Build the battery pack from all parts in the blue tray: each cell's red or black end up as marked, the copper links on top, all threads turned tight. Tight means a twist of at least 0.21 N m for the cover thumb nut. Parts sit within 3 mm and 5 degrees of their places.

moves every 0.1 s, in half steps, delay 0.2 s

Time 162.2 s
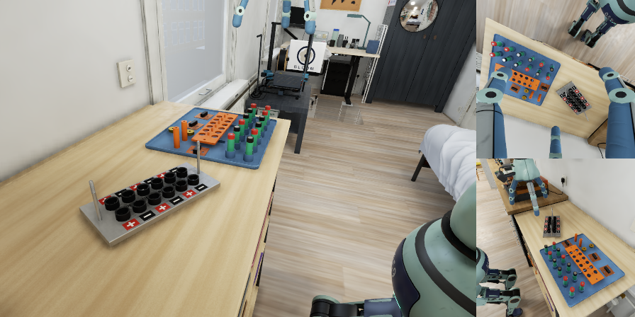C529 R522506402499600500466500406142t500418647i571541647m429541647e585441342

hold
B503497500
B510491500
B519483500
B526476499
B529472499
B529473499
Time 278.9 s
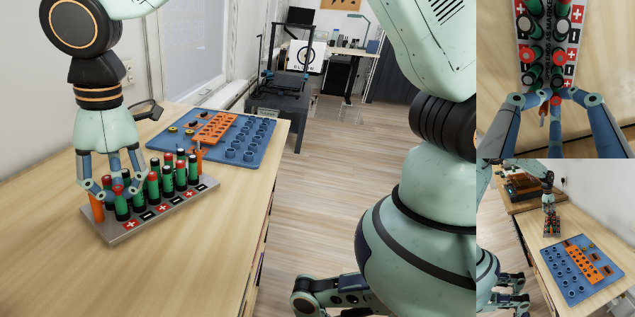C529 R456570342500600500537500407013t500486646i513507646m487507646e531464352

R500498500500506500500t500496500i503502500m497502500
R500488500t500489500i509505500m491505500
R500476500t500477500i520511500m480511500
R501464504500504500500t500469500i527516500m473516500
R504458513500508500500t500466500i531518500m469518500
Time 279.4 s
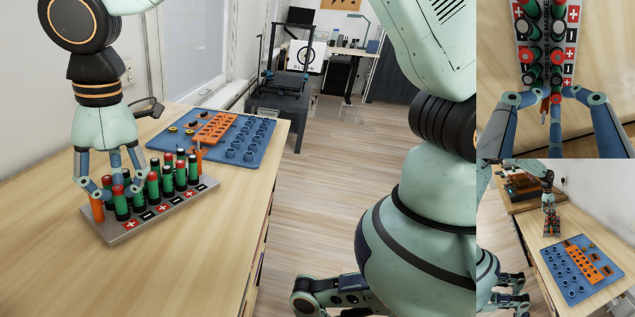C529 R456567342500600500534500406047t500467646i527515647m473515646e532463352

R515462546500516500500m478513500
R526468580500522500500t500488500
R533480594500526500500
R534492598500528500500
R535500600502528499500
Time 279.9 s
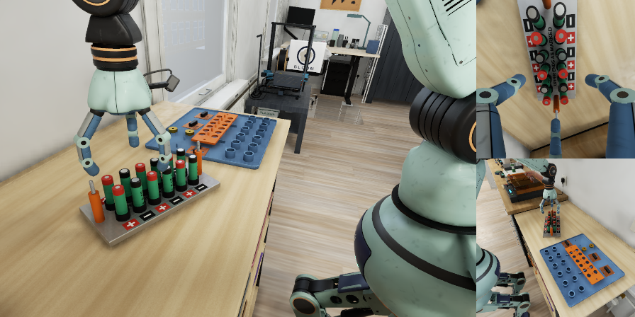C529 R462559357499600499518500402106t500439647i553530647m447531647e540457358

R533502601502528499500
R532506599501528497500
R534508598499528498500
R532508597500528500500
R532508599502528499500
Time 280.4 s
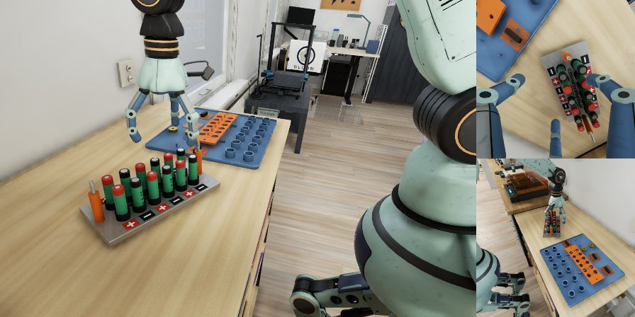C529 R472560388500600499488499401107t500438647i553531646m447531647e545454367

R534510598502526499500
R534512598502526499500
R534514598502528499500
R532514599502528499500
R532514599502528499500
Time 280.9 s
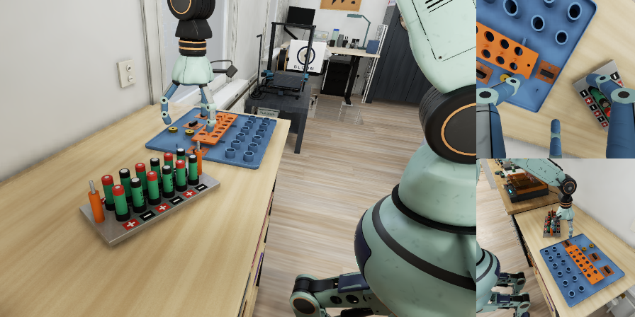C529 R481562412500600499465499406107t500438647i553531646m447531647e546456376

R532514599502528499500
R533518596500528500500
R533518594500528500500
R532522597502526499500
R530528591502526499500
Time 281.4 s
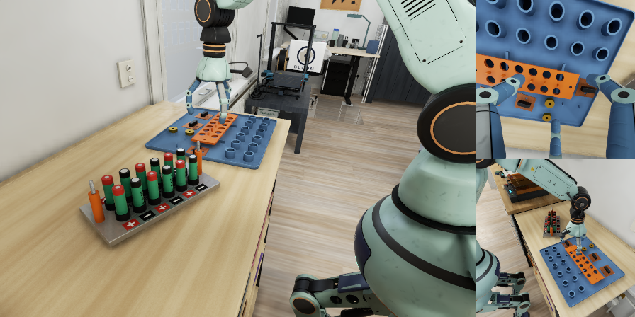C529 R491567442500600499439499420107t500438647i553531646m447531647e546461389

R522536567502520499500
R512538538502514499500
R505530515
R501516504
hold
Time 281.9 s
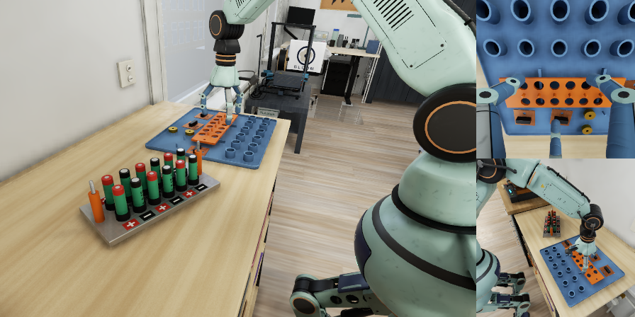C529 R495575455500600499429500430107t500438647i553531646m447531647e544468398

hold
hold
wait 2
R499514498
R499528498
R498534501
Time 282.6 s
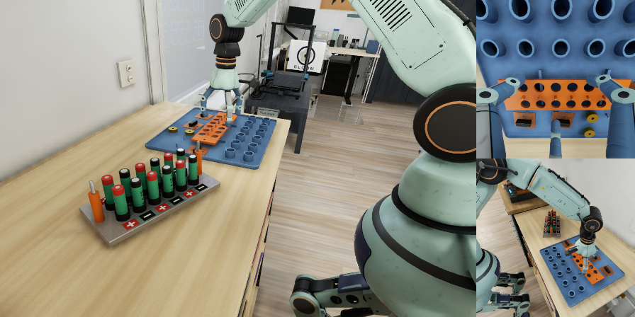C529 R495576455500600500429500429107t500438647i553531646m447531647e544469399

R500530500
R499518498
R499508498
hold
hold
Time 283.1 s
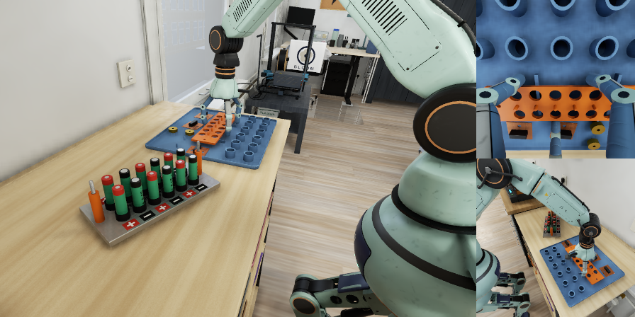C529 R495583455500600500429500429107t500438647i553531646m447531647e542472400

hold
Rt500508500i490494500m510494500
hold
Ri496498500m504498500
Rm501500500
Rt500503500i491496500m509495500
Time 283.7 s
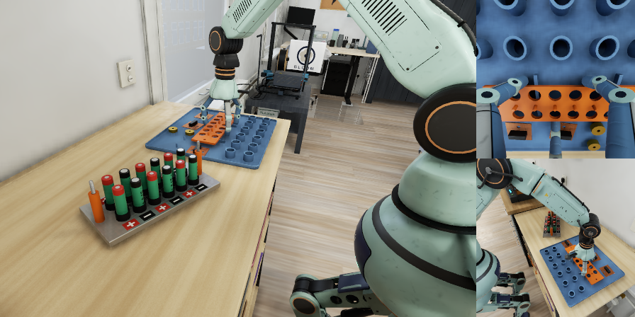C529 R495584455500600500429500429096t500444647i548527647m450529647e542472400

Rt500509500i483491499m518489499
Rt500514499i478488497m524486497
Rm523487497
R499488498
R498470492i482497497
R493456471500504500500t500508500i484499498m522488498
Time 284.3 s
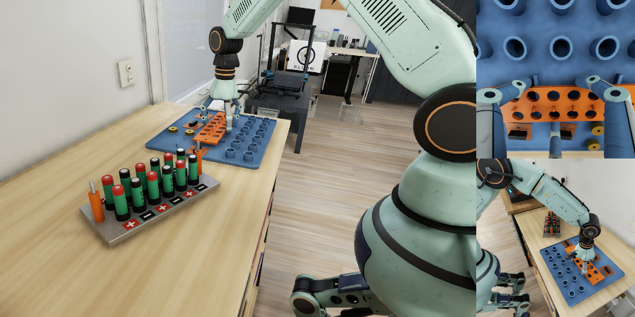C529 R495583455500600500429500429086t500449646i542519646m451528647e542471400

R486452437500510500500t500506500i485500498m520490498
R480454412500514500500t500505500i486501499m519490499
R477460402500514500500i487502499m518491499
R477466402500514500500
R476470401498514501500t500507499i485499498m523489497
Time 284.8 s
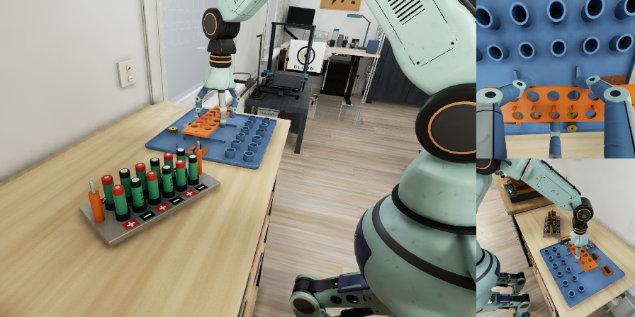C529 R490570434500600501422500437087t500449647i542520647m450528647e545461388

R476472401498514501500i484498498m524488497
R475472399500514500500m523489497
R476474401500514500500i484500498m522490498
R476476401498514501500t500505500i485501498m521490498
R476476401498514501500i486501498m520491498
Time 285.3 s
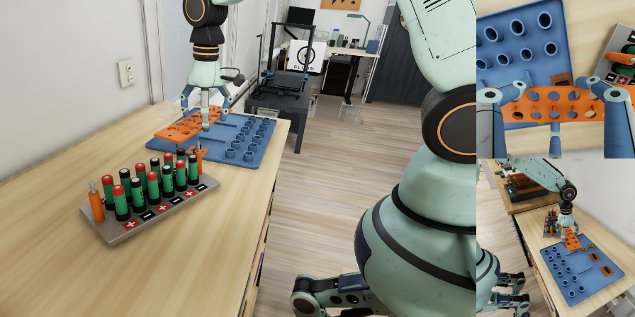C529 R484563409500600501415500448086t500450646i542520647m450528647e549454374

R475476399498514501500t500504500i486501498m519491498
R475480397497514499500
R475480397497514499500m520491498
R473484397498514501500t500505500i486501498m521491498
R475488397498514501500
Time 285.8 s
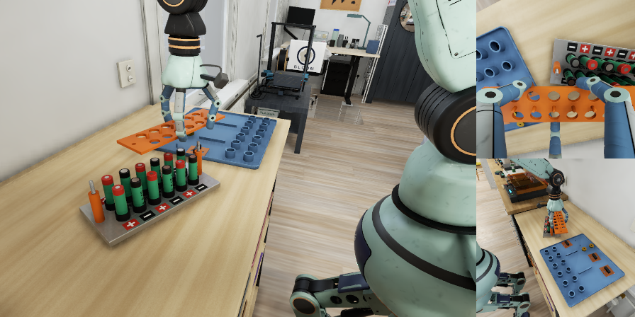C529 R476557378500600500408500461087t500450647i541521647m450528647e550451365

R478502413500512500500
R485520440500510500500
R492528469498506501500
R499520490m521491498
R501510497t499504499
